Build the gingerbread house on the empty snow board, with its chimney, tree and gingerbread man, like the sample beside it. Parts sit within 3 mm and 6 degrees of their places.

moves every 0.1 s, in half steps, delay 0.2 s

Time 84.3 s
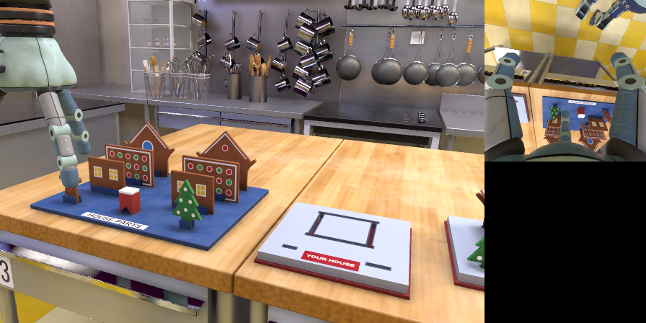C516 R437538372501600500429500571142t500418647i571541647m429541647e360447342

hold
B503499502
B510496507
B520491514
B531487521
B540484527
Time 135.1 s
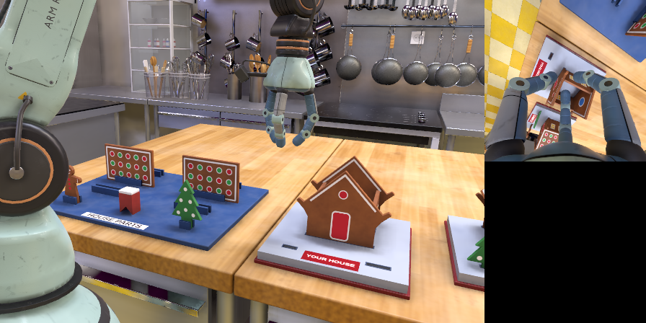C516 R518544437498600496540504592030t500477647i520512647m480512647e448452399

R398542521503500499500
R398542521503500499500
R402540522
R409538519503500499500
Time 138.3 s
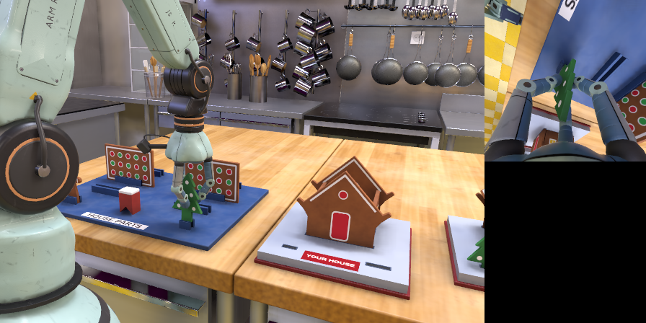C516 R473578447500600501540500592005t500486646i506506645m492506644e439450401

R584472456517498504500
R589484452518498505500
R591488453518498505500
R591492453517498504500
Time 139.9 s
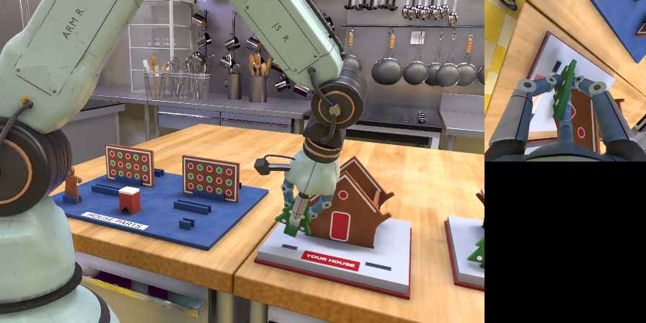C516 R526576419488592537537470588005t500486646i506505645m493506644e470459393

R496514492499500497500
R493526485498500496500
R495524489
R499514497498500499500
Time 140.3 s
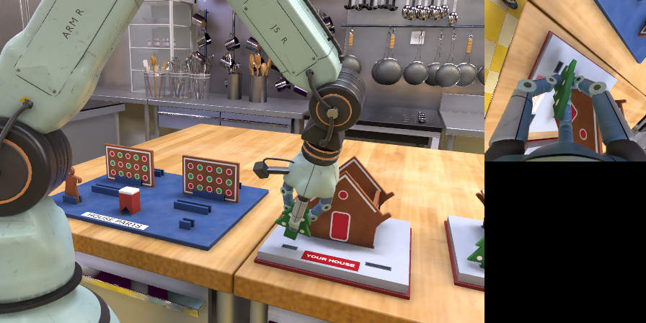C516 R526579417489592537537470588005t500486646i506505645m493506644e471460393

R499508497497500501500
R498504496493500503500
R501502503481500506500i493493495m506495497
R506500512470500511500
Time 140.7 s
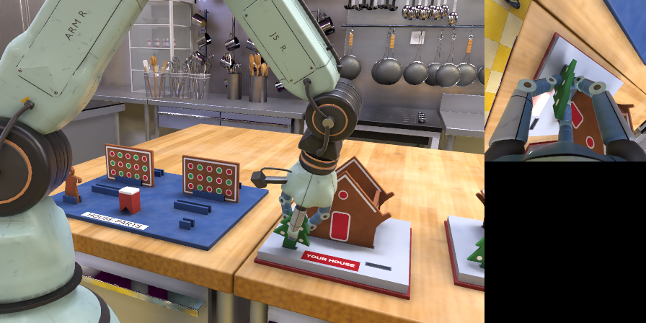C516 R525581417489593535537471588005t500486646i506505645m493506644e472460393

R514500519465500512500
R515502517464500509500
R505502518467502494500
R491504516473502479500
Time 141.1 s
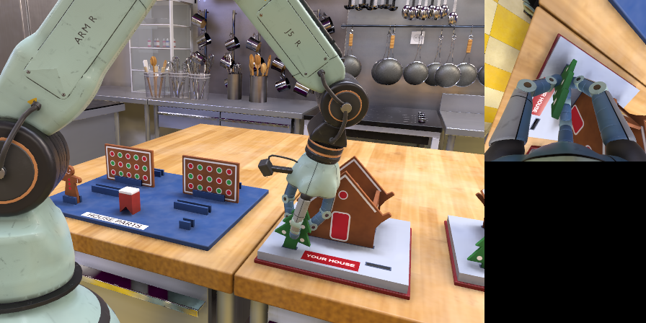C516 R527581419482597515538493592005t500486646i506505645m493505645e474462398

R482504512481500472500
R483508507487500474500
R489510505493500483500
R496510502
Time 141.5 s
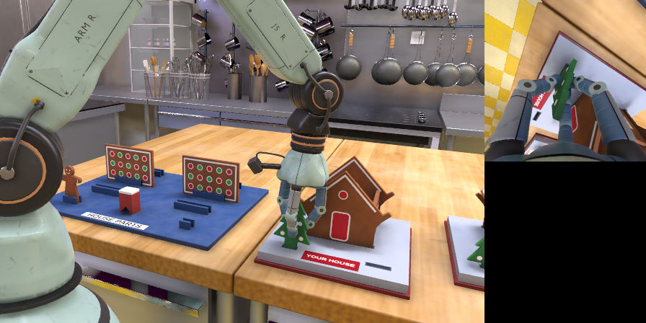C516 R525582421498600496539505592004t500486646i506505645m493505645e467460404

R500506500500500500500
R500504500
hold
hold
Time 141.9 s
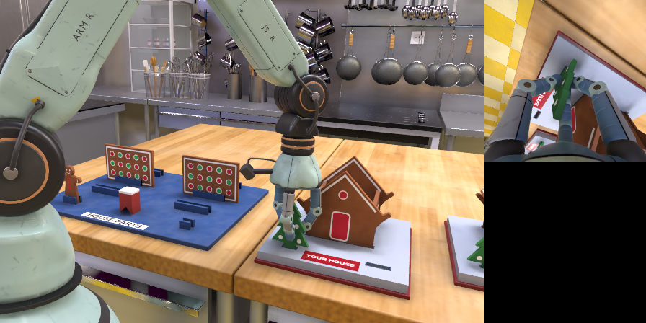C516 R525584422500600495540505592004t500486646i506505645m493505645e467460404

hold
R500502500t500507497i494495496m505496497
Rt500502499i498498499m502499499
Rt500499500i501501500m499501500
Rt500497500i503502500m497502500
Rt500495500i504502500m495502500
Ri504502500m496502500
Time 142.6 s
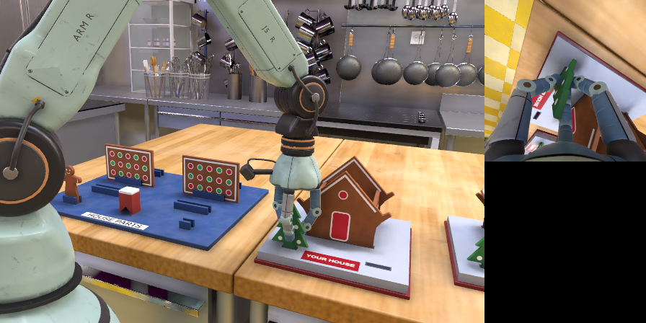C516 R525584422500600495540505592007t500484647i507506645m492506645e467460404

Rt500498500i506502501m496502501
Rt500501500i506502501m496502501
Rt500501500m496501501
Ri503501501
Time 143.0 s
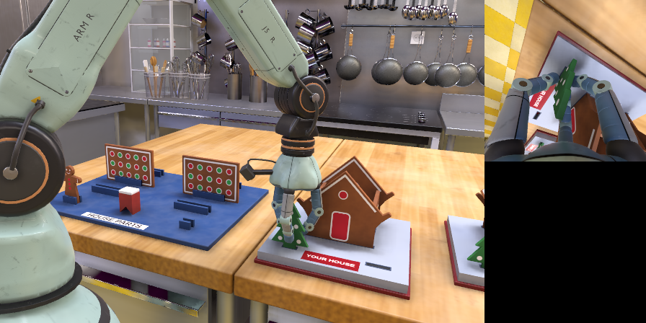C516 R525584422500600495540505592017t500480647i512508646m488508645e467460404

Rm498500501
hold
Ri501500500
R499496502t500496500i505502500m496502500
R499474502
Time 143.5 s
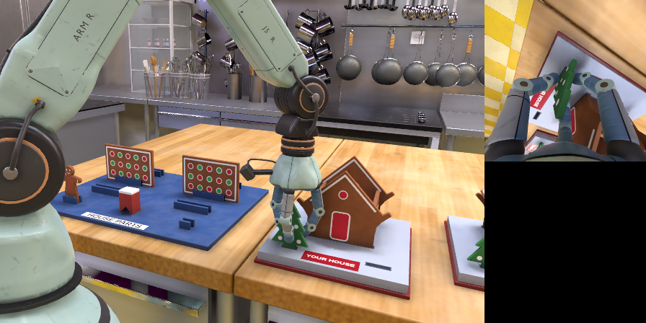C516 R525584422500600495540505592021t500481647i515510647m484509647e467460404

R500446500
R500418500
R493402503
R464424517
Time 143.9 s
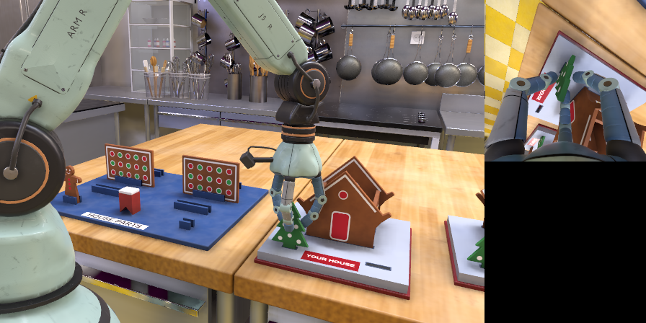C516 R525576422500600495540505592029t500477647i520511647m481511646e463458403

R430458531
R408484541
R400496545502500501500
R398502546
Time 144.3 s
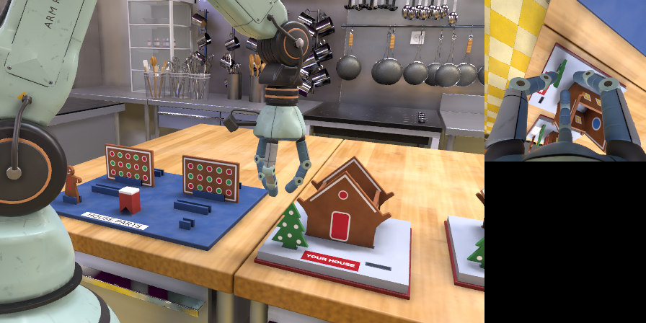C516 R512562428501600495540505592030t500477647i520512647m480511646e447451398

R398504546
R394504548502500501500
R394502548
R394502548503502502500
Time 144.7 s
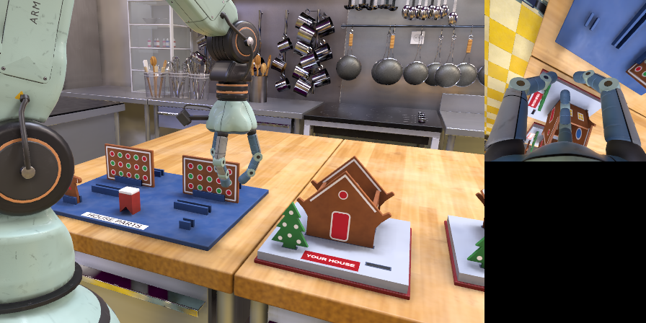C516 R492563437501600495540504592030t500477647i520512647m480511646e439449396

R398502546
R397502548
R395504549
R397504548503500502500
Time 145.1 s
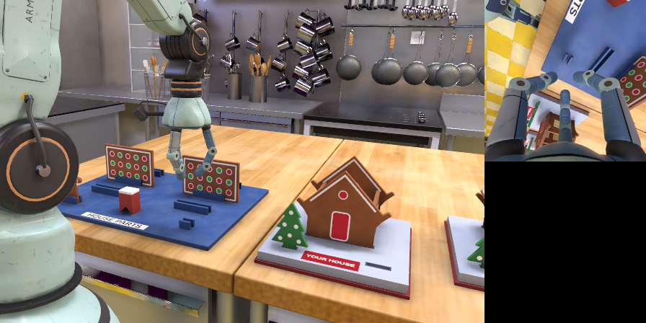C516 R470563447501600497540503591030t500477647i520512647m480511646e432447392

R395502546
R397502548
R395504549
R394504548503500502500
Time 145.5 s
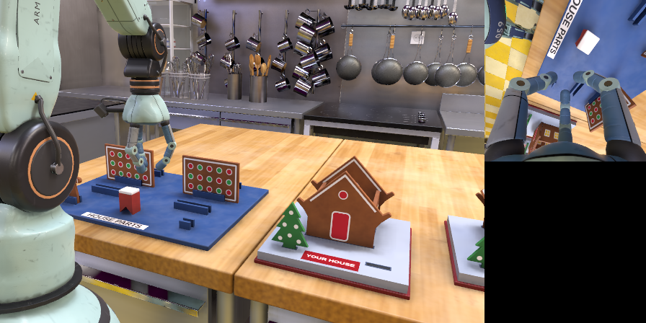C516 R445563459501600498540502592030t500477647i520512647m480511646e431448393

R395502549
R397504548
R397504548
R399504547503500502500
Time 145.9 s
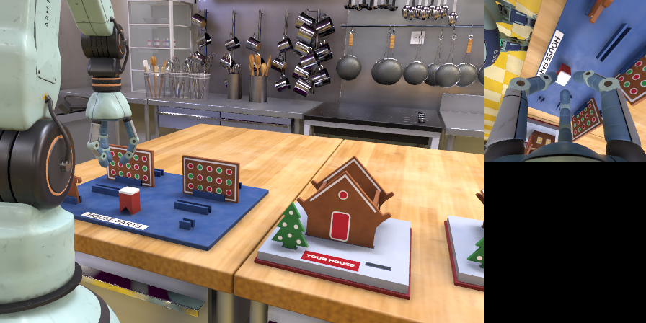C516 R425564468501600499540501592030t500477647i520512647m480511646e429449398

R410502542
R428502533
R449502525
R471502514
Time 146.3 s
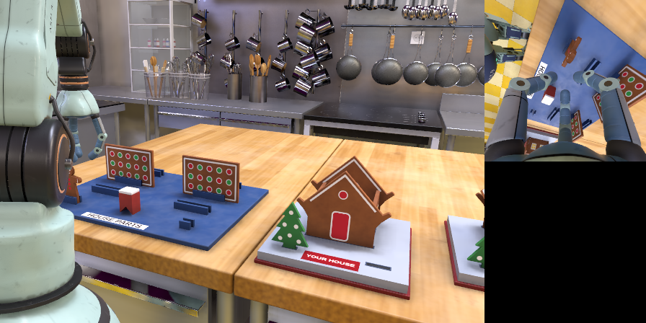C516 R403564478501600500540500591030t500477647i520512647m480511646e424452410

hold
hold
hold
R501518498
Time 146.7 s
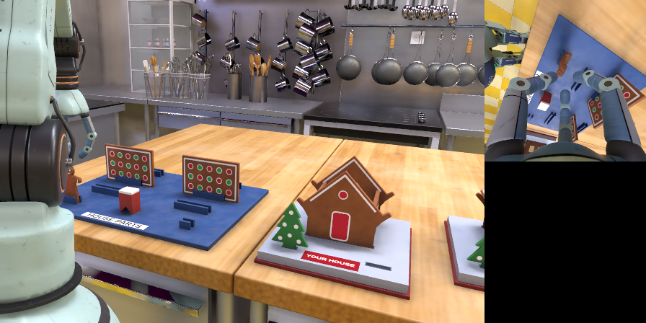C516 R400564480500600500540500592030t500477647i520512647m480511646e422453412

R499538497502500501500t500501500i499499500m501500500
R498554499t500504498i495497498m505498498
R500558500t500505500i496498500m504498500
R500550500t500505500i496498500
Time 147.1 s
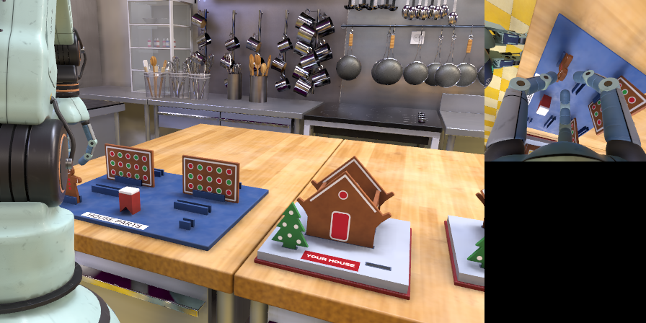C516 R400570479499600501540500592029t500478647i520511647m481511646e422453413

R500534500i497499501m502498501
R499516497t500504500i496498500m503498500
Rt500505500i496498500m504498500
R500500500i496497500m504498500
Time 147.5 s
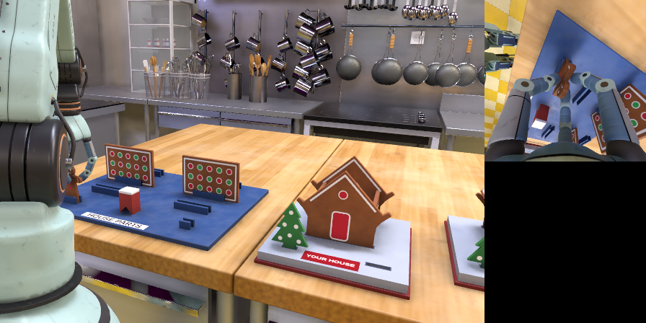C516 R400579479499600501540500592019t500483646i515509647m484509647e420456419

Ri496497500m504498500
Rt500499500i500499500m504497500
Rm505497500
Ri501500499m505496499
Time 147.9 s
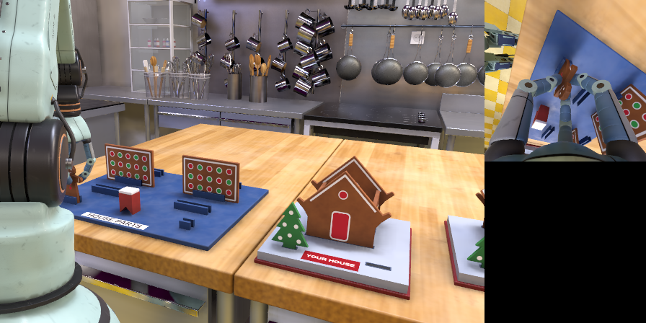C516 R400579479499600501540500592012t500486647i512507647m488507647e420456420

Rm505496499
Rt500505498i495497498m503497498
Rt500509496i491495496m506496495
R500496500t500512495i488493494m509494493
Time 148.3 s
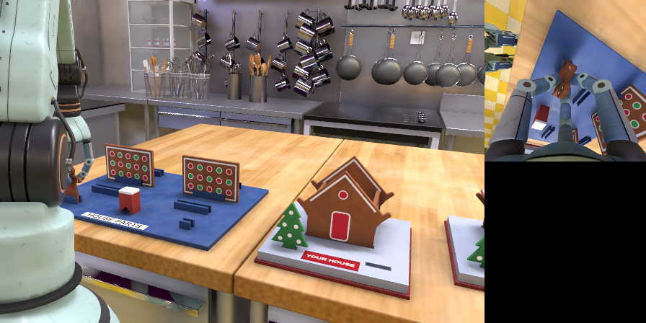C516 R400579479499600501540500592010t500484647i512507646m492505647e420456420

R500474500t500510495i492494495m508493494
R504448498i494494496
R524428487503500499500t500509496m506492495
R546424476
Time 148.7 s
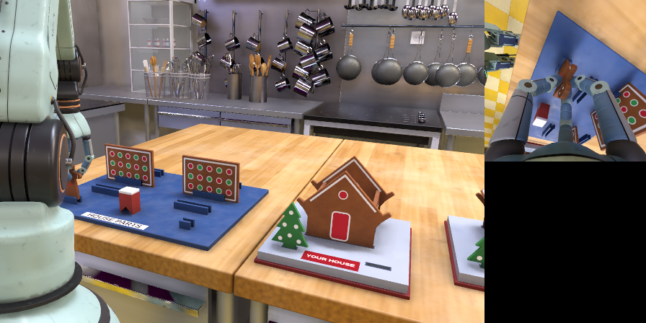C516 R400575479499600501540500592005t500486646i507506645m494506645e420456418

R572436467504500501500
R589456459504498501500i493495496m508494495
R598470453504498501500
R600478455504500501500
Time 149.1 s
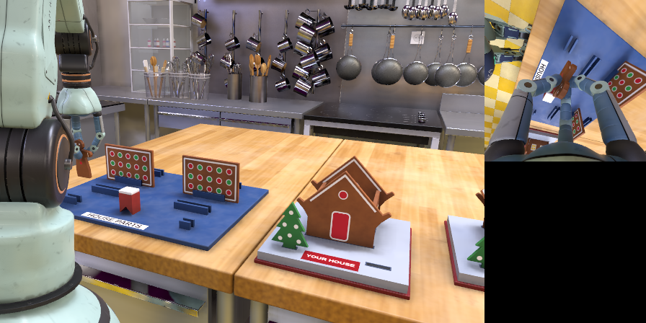C516 R414560472499600505540496592005t500486647i507505645m494505645e428449399

R601484453506500499500
R601486453506500499500
R603488452506500499500
R603490452506500499500
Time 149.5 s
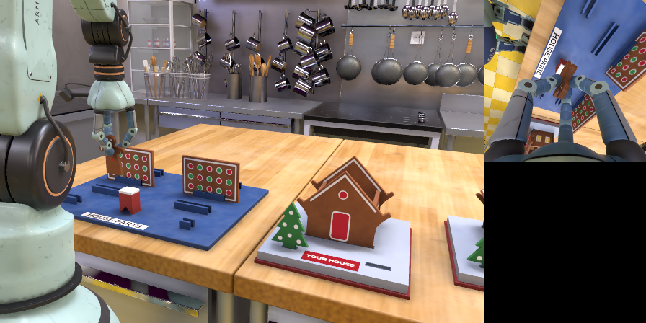C516 R435556462498600509539492592005t500486647i507506645m494506645e429446384

R602490454506498499500
R602488454506498499500
R603488452506500499500
R603490452506500499500
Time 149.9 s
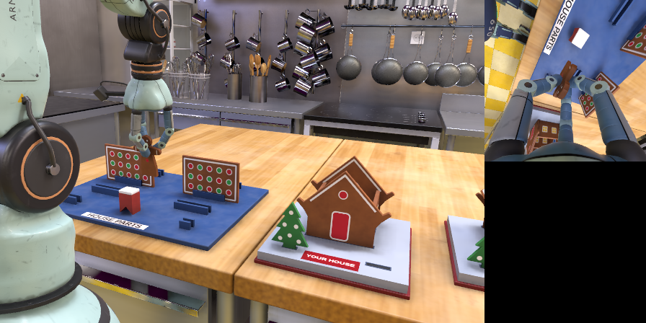C516 R455554453497599514539488592005t500486647i507506645m494506645e426446378

R605490454504500498500
R606490452504500498500
R603490452506500499500
R605490454506500499500
